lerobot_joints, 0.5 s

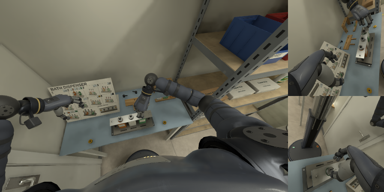R joints 42 31 -57 101 89 -93 -78, 380 -77 199, 0 1 -100, -73 68 1, 38, tips 15 20 124, 23 73 125, 6 74 125, -10 40 66, -22 39 60. L joints 6 49 7 129 71 -88 -12, 411 274 321, 0 0 -100, -71 71 0, 62, tips 15 -8 125, 24 -85 125, 6 -85 125, -10 -40 66, -21 -39 60. Torso joints 922. Base. Camera 121 -17 763, 56 -13 -82, -23 -97 0
{"right_j1.pos": 42.5, "right_j2.pos": 31.0, "right_j3.pos": -57.1, "right_j4.pos": 100.7, "right_j5.pos": 88.5, "right_j6.pos": -92.7, "right_j7.pos": -78.4, "right_grip.pos": 40, "right_thumb_x.pos": 15.3, "right_thumb_y.pos": 20.2, "right_thumb_z.pos": 124.3, "right_index_x.pos": 23.3, "right_index_y.pos": 73.1, "right_index_z.pos": 125.1, "right_middle_x.pos": 6.3, "right_middle_y.pos": 73.8, "right_middle_z.pos": 125.3, "right_ring_x.pos": -10.1, "right_ring_y.pos": 40.2, "right_ring_z.pos": 66.3, "right_little_x.pos": -21.7, "right_little_y.pos": 38.8, "right_little_z.pos": 60.0, "left_j1.pos": 5.7, "left_j2.pos": 48.6, "left_j3.pos": 6.9, "left_j4.pos": 129.2, "left_j5.pos": 70.8, "left_j6.pos": -87.9, "left_j7.pos": -12.4, "left_grip.pos": 64, "left_thumb_x.pos": 15.1, "left_thumb_y.pos": -8.2, "left_thumb_z.pos": 124.5, "left_index_x.pos": 24.2, "left_index_y.pos": -85.2, "left_index_z.pos": 125.4, "left_middle_x.pos": 6.3, "left_middle_y.pos": -84.9, "left_middle_z.pos": 125.2, "left_ring_x.pos": -10.3, "left_ring_y.pos": -40.2, "left_ring_z.pos": 66.4, "left_little_x.pos": -21.4, "left_little_y.pos": -39.1, "left_little_z.pos": 59.8, "t1.pos": 922.1, "forward.pos": 0.0, "left.pos": 0.0, "turn_left.pos": 0.0}

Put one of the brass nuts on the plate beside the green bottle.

{"right_j1.pos": 27.4, "right_j2.pos": 47.5, "right_j3.pos": -48.1, "right_j4.pos": 112.9, "right_j5.pos": 82.8, "right_j6.pos": -73.0, "right_j7.pos": -59.7, "right_grip.pos": 40, "right_thumb_x.pos": 15.4, "right_thumb_y.pos": 19.8, "right_thumb_z.pos": 124.4, "right_index_x.pos": 23.3, "right_index_y.pos": 73.3, "right_index_z.pos": 125.1, "right_middle_x.pos": 6.3, "right_middle_y.pos": 74.0, "right_middle_z.pos": 125.4, "right_ring_x.pos": -10.1, "right_ring_y.pos": 40.3, "right_ring_z.pos": 66.3, "right_little_x.pos": -21.5, "right_little_y.pos": 38.8, "right_little_z.pos": 60.1, "left_j1.pos": 5.7, "left_j2.pos": 48.6, "left_j3.pos": 6.9, "left_j4.pos": 129.3, "left_j5.pos": 70.7, "left_j6.pos": -87.9, "left_j7.pos": -12.2, "left_grip.pos": 64, "left_thumb_x.pos": 15.0, "left_thumb_y.pos": -8.5, "left_thumb_z.pos": 124.5, "left_index_x.pos": 24.2, "left_index_y.pos": -86.0, "left_index_z.pos": 125.4, "left_middle_x.pos": 6.3, "left_middle_y.pos": -84.8, "left_middle_z.pos": 125.2, "left_ring_x.pos": -10.4, "left_ring_y.pos": -40.3, "left_ring_z.pos": 65.8, "left_little_x.pos": -21.1, "left_little_y.pos": -39.1, "left_little_z.pos": 60.0, "t1.pos": 922.1, "forward.pos": 0.0, "left.pos": -0.1, "turn_left.pos": 0.0}
